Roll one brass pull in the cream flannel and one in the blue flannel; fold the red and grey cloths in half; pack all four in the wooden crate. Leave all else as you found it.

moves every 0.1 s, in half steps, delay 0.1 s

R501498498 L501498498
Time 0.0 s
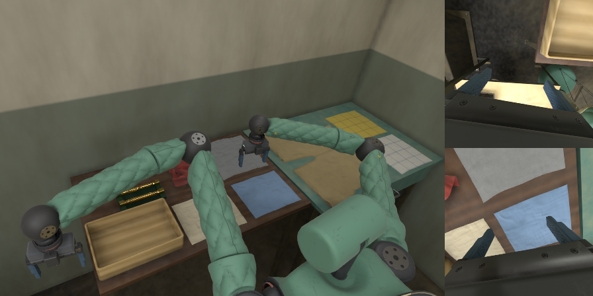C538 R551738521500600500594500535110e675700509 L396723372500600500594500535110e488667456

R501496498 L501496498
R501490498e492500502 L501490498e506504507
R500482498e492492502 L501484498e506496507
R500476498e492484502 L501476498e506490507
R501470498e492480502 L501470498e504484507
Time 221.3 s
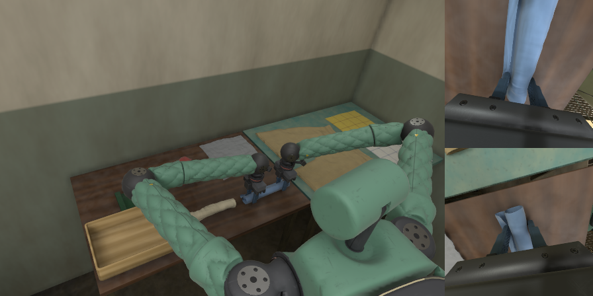C538 R590768517500600501549501413037e705665497 L552768494499600500548500412037e441698438

R500498498500500500491 L500498498500500500490
hold
hold
hold
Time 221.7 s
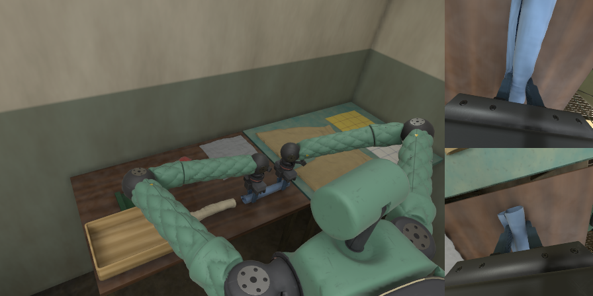C538 R590768517500600501549501413029e705665497 L552769494499600500548500412027e441698438

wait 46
R498498499500500500490 L500498498500500500490
hold
hold
hold
R500498498
hold
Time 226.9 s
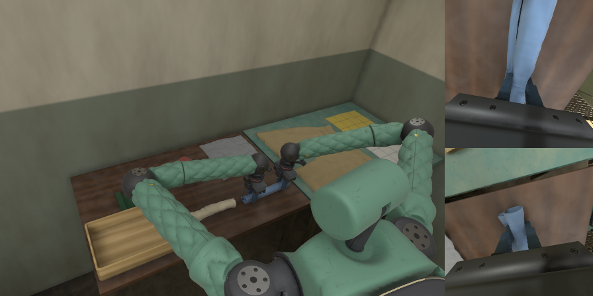C538 R590768517500600500549501413026e705665497 L552769494499600500548500412025e441698438

hold
R500498498500502500490
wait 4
L499498496
hold
hold
R501490496500502498500 L499492496498500499500
R502482493497502497500 L501484494495500497500
R502476491495500497500 L502478491495502497490
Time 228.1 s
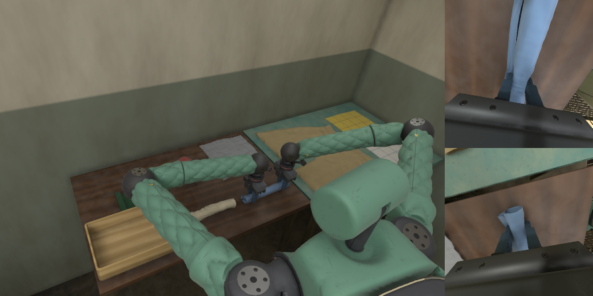C538 R590768516500600500548500413026e705665497 L552768494500600499548499413025e441698438

R503474487495500497500 L503474489495502495500
R508470482490500494500 L506470482488500493500
R511468477483502490500 L511468477481500490500
R512470474478500487500e480490509 L512470474479500489500
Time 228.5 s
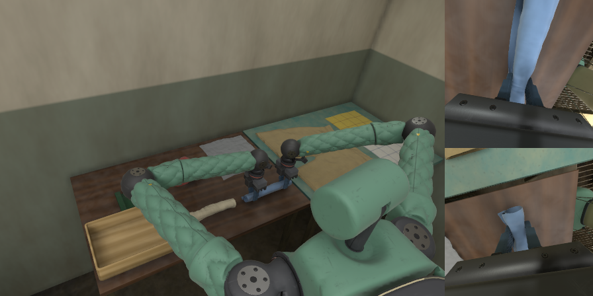C538 R591763514503600493549493413026e706664496 L553763492504600492548491413025e440697437

R514474472478500487500e478490510 L514476472478500487500
R512482474478500487500 L514484472478500487500
R512492474476500485500 L514490474476500485500
R511498477474500486500 L513496476474500486500
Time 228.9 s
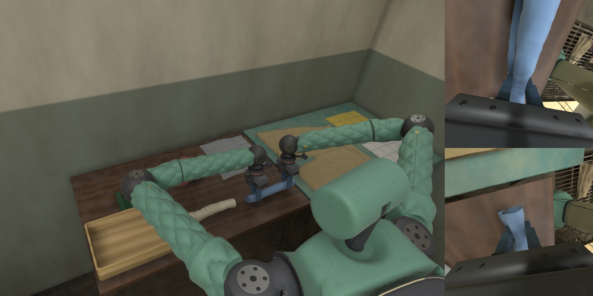C538 R594759509513597477547474416026e704661497 L556760487512596477547474416025e440700437

R509500479478502487500 L509498479478500487500
R505498486485500491500 L505496486485502491500
hold
L501494496
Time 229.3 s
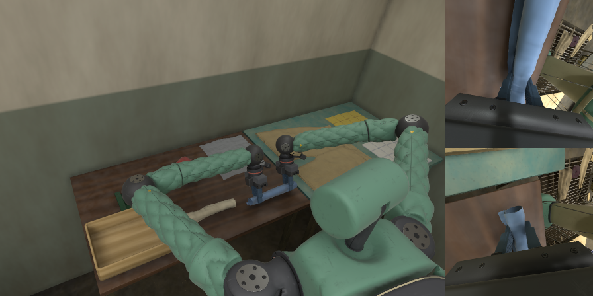C538 R596760506519592465545460420025e700663499 L558760484519591464544459420025e440705436

L501496496
hold
hold
R499500496488502493500 L500500498488500493500
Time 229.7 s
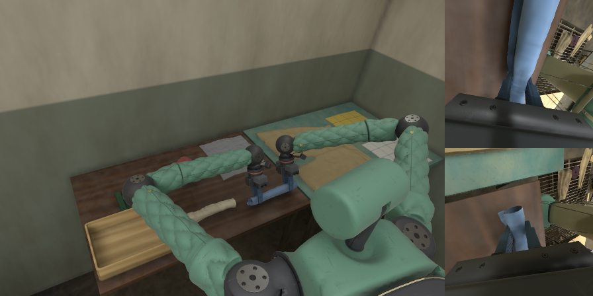C538 R596760505519592465545460420025e700663499 L558760484519591464544459420025e441705436

R499502496476502487500 L500504498476500485500e509530502
R497510503474500486500e445518526 L497510503473500484500
R492512508481500488500 L494512508481500488500
R489512515490500492500 L491512513
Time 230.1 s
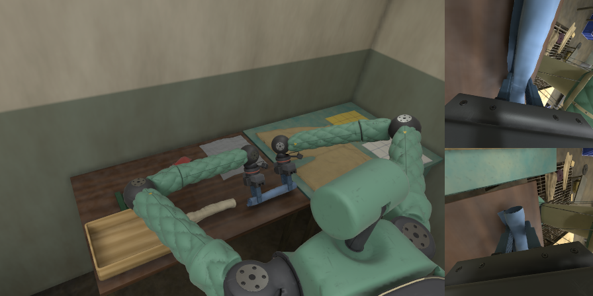C538 R595762506526584452541445427025e695665502 L558762484526583451540445427025e441709436

R486510520 L486512520
R485506524504500501500 L485508524504500501500
R484506527509500504500 L484508527509502504500
R482504529516500508500 L482504527516502508500
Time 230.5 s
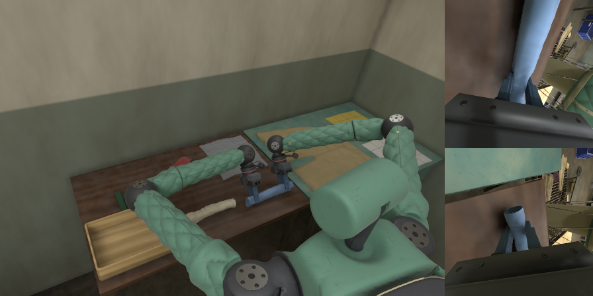C538 R593765511527583451540444427025e689667504 L555765489527582450540443428025e442712436

R482504529522500513500 L480504528522500513500
R483504525529500516500 L482502527529500516500
R487504522533500519500e513496495 L485504522533502517500
R489502515535500518500e522492490 L491506513535502518500
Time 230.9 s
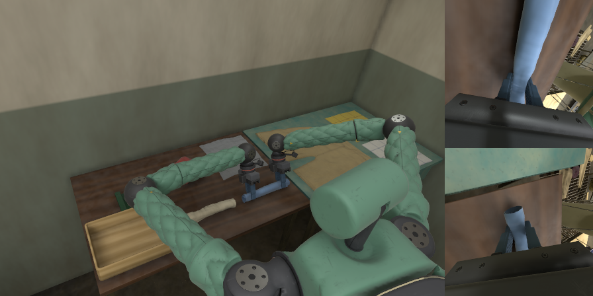C538 R590767517519592465545460420025e691666504 L552767495519592465544460420025e442708437

R492500510535500518500e526498489 L494504508533500519500
R497502505533500519500e530502487 L497506503533500519500
R499500502531502517500 L497502503530500515500
R498502500526502514500 L498502499526502514500e503484505
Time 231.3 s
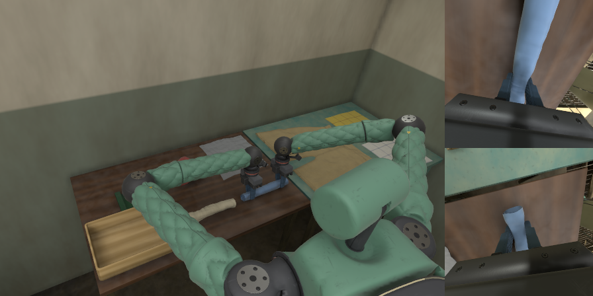C538 R589768519507599488548486414025e698664500 L551768497506599488548486413025e441701437

R498500499521500511500 L498500499519502512500
R498498499512500507500 L498500499510500506500
hold
hold
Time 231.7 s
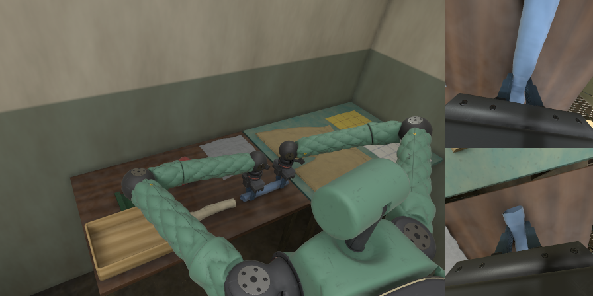C538 R588768519499600500548500413025e703664498 L550768497500600500548500412025e441698438

hold
R500498498502500500510 L499500496500500500510
R500498498502500500508 L499500496500500500508
hold
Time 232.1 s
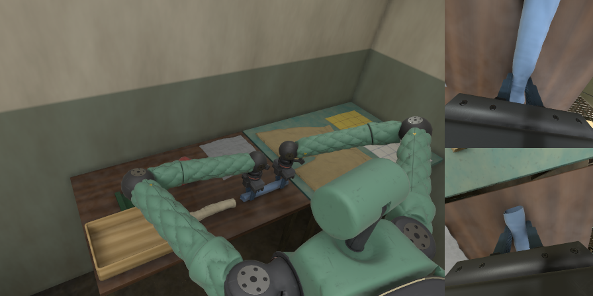C538 R588768519500600501549501413035e703664498 L550769497500600500548500412035e440698437

L500496498
R500496498500500500511 L500494498500500500510
hold
R500492498500500500515 L500494498500500500515
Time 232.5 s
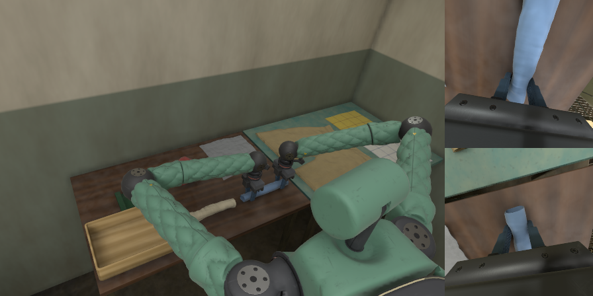C538 R588768519500600500549501413034e703664498 L550768497500600500548500412037e440698437

R500484498 L500484498
R500472498 L500472498
R499458496 L499458496
R499448496 L501450496
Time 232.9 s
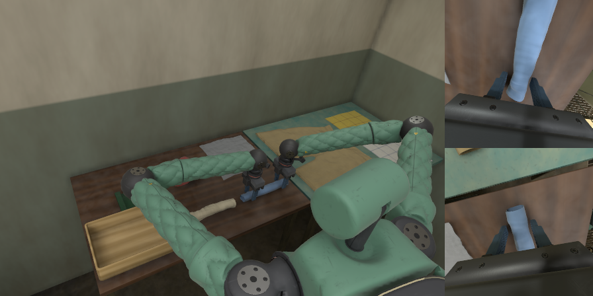C538 R588765519500600500548501413048e704663497 L550765497500600500548500412048e440697437

R500460498 L501462498
L500482498
hold
hold
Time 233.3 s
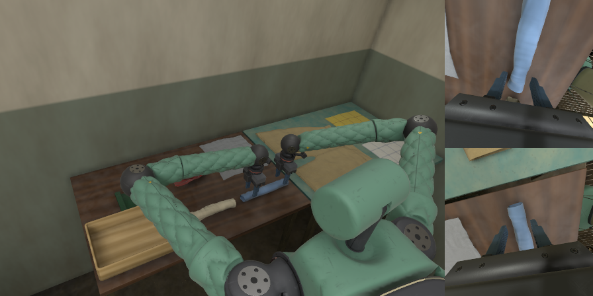C538 R589759519500600500549501413048e706661496 L550759497500600500548500412048e440694438

hold
hold
R493486512500500500496e482494509 L488488511500500500496e501492504
R487478530500500500492 L476480527500500500492
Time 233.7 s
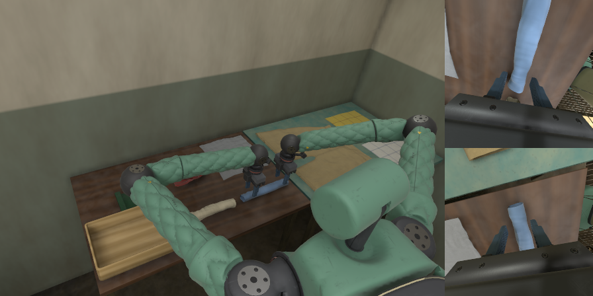C538 R588759520500600500549500413047e705660496 L550759498500600499548500412046e440693437

R482478544 L464478538
R480486546500500500495 L461486541500500500495
R477492559 L452492549
R474498568502500500495e450508525 L445498555502500500495
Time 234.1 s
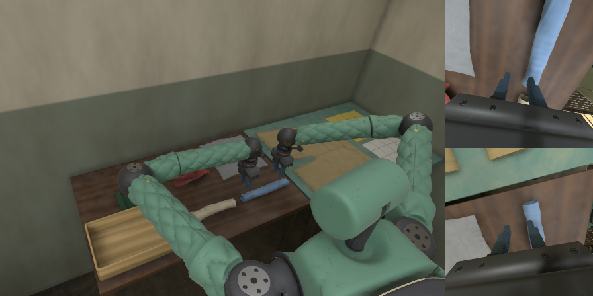C538 R584756530500600500549500413035e700659498 L542756507500600499548499412035e438691436

R471504575e443510526 L437504561
R468506580502500500496e439514527 L433506564502500501496
R471510573e441522527 L438510558
R475510564e446518524 L449510552500500500500
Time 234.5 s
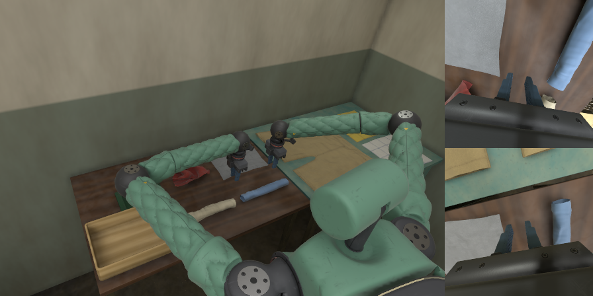C538 R579757545500600500549500413026e693660502 L531758518499600500548500412026e437692435

R481514550 L461514541
R485516541500500500496 L469518532500500500496
R487520530 L475522525
R489522521 L482524519
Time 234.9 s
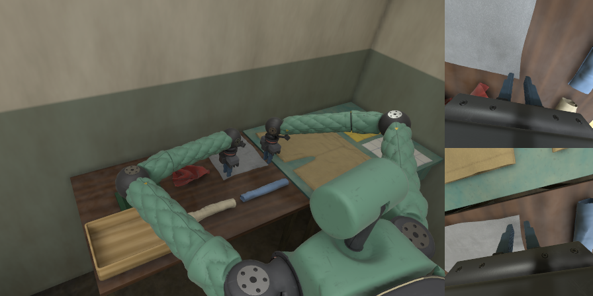C538 R576761555500600500548500413022e686663505 L523762527500600499548499412022e437693435

R492516510 L490516509
L496504501
hold
hold
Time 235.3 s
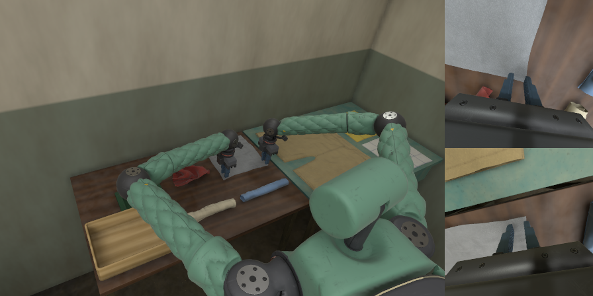C538 R574764558500600500549500413022e683665506 L521765529500600499548499412022e438695435

hold
hold
R498498500
hold
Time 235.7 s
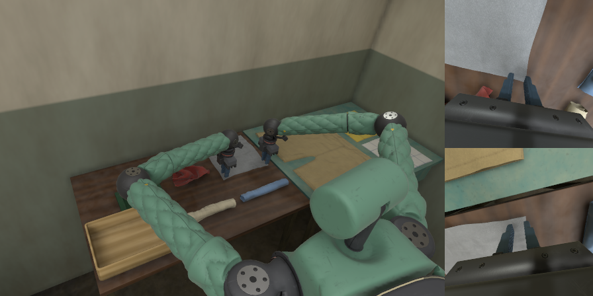C538 R574764558500600500549500413022e683665506 L521765529500600499548500412022e438695435

hold
hold
R500506498 L500506498e508506506
R500518498 L500516498
R500524498 L500522500
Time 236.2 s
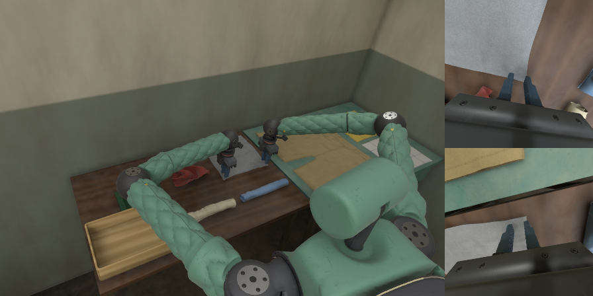C538 R574765558500600500549500413022e682666507 L521766529500600499548500412022e438695435

R500522498 L498520500
R500512498 L498510499
R499500496502500500492 L499502496502500500495
R501500496 L501502494500500500491
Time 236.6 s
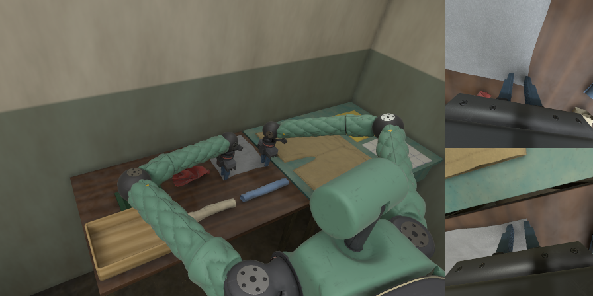C538 R574769558500600500549500413022e682668507 L521769530500600499548500412022e438697436

R502500493500500500490 L502502493
R502500493500500500496 L502502493500500500496
R502500491500500500495 L502502491500500500493
R504500491 L501502489500500500494
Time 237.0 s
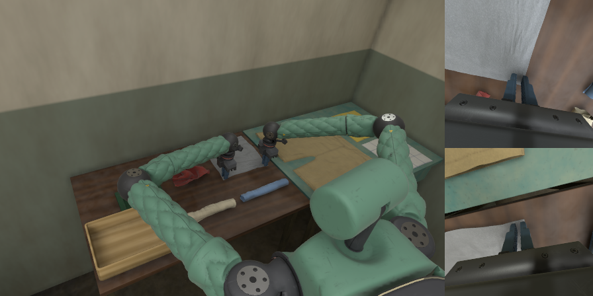C538 R574769558500600501549501413009e682668507 L522769529499600500548500412011e438697435

R504500491500500500495 L503502489
hold
hold
hold
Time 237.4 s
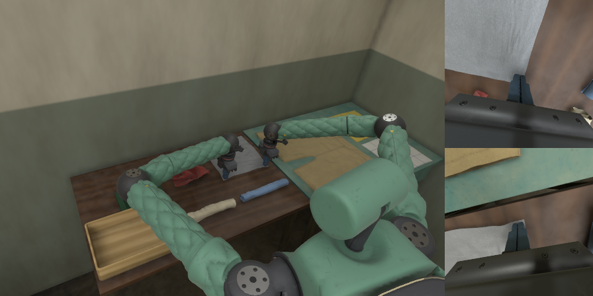C538 R575769556500600501549501413001e683668507 L522769528499600500548500412001e438697435

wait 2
R503494495 L501494494
R502486493 L502488491
R503482489 L505482488
R505480486e492494502 L507482486
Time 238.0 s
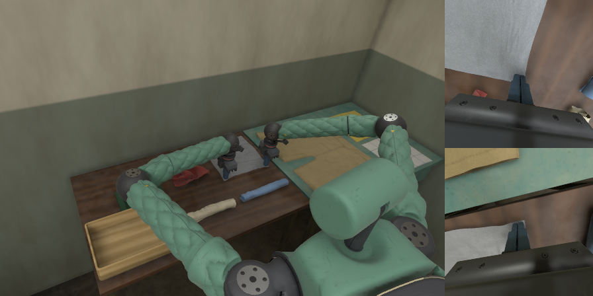C538 R575768556500600501549501413001e684667506 L522768527499600500548500412000e437697435

R506486484 L506484484
R506488482 L508490482
R509492477 L511492479
R512492474 L513494476
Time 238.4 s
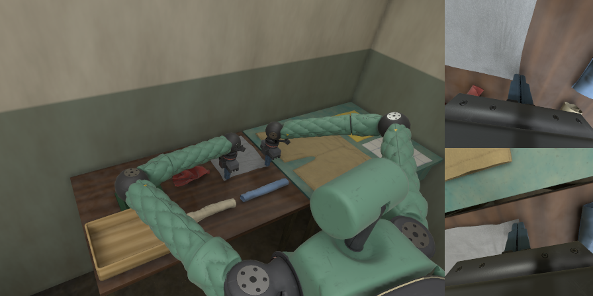C538 R577766553500600501549501413001e686665505 L524766524499600500548500412000e436696434

R516494471 L514492472
R517494467 L517494467e500500500
R518494465 L518494463
R520496462 L518496463
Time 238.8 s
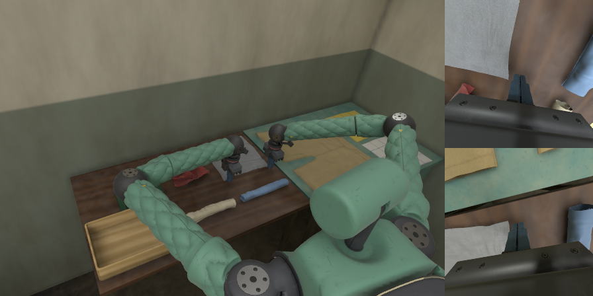C538 R580765547500600501549501413001e690664504 L527765518499600500548500412000e435695433

R512496474 L510498475
L503498489
hold
R500498498
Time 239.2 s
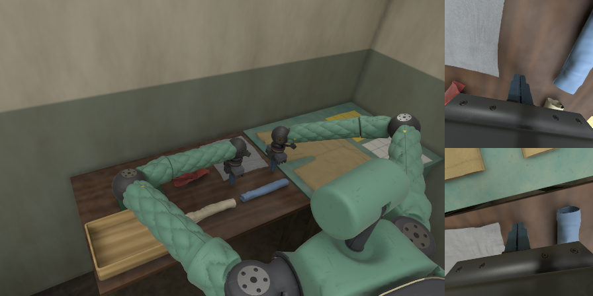C538 R582765543500600501549501413001e694664502 L529765514499600500548500412000e434695432

R498496500500500500514 L499496502500500500514
R488492517 L490492519
R476490537500500500528 L480490536500500500530
R472492544e446508522 L474492544
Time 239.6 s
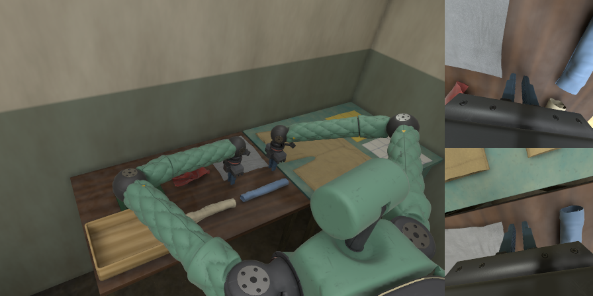C538 R581764546499600501549501413025e693664503 L528764517499600500548500412024e435695433

R473496542500500500503e449506519 L476496543500500500503
R477498539 L477498541
R479502534500500500503 L479502534502500500503
R484504527 L482506529
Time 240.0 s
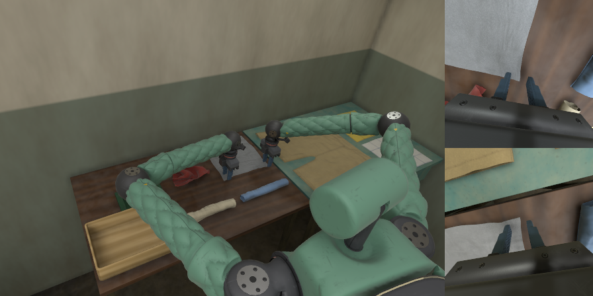C538 R576765555500600500549500413036e686664505 L523764526499600499548500412036e437695435

R486508520 L484510520
R492512510 L492512510e513510511
R496512501 L497512503
R499512496 L500514498
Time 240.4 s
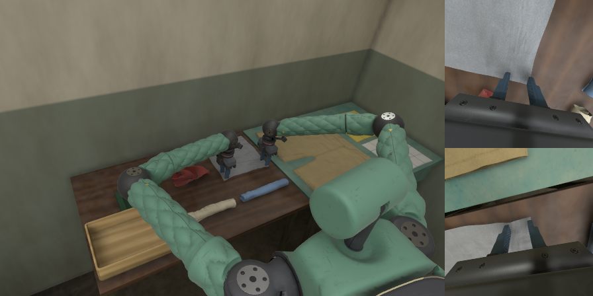C538 R573767559500600500549500413036e681666507 L521767531500600500548500412036e438696436

R500512498 L499512496
R500508498 L499508496
R500500498502500500492 L500502498500500500491
R501500496 L501502496
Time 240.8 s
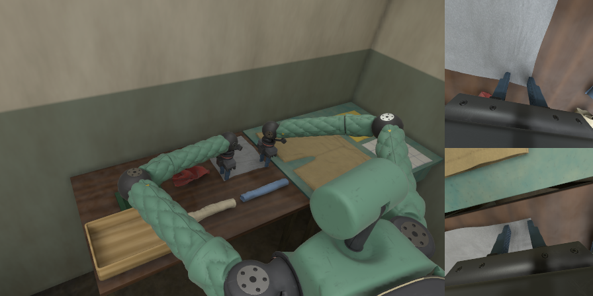C538 R573769559500600500549500413036e681668507 L521769531500600500548500412036e438697436

R502500493500500500490 L501502494
R502500493 L502502491
R502500493500500500492 L502502491500500500490
R502500491 L504502491500500500490
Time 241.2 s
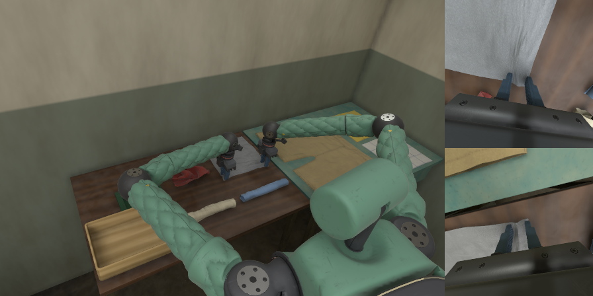C538 R574769558499600500549501413019e682668507 L521769530499600500548500412019e438697436

R504500491500500500497 L502502491500500500497
R504500491 L502502491
R504500491500500500495 L502502491500500500495
R504500491 L502502491
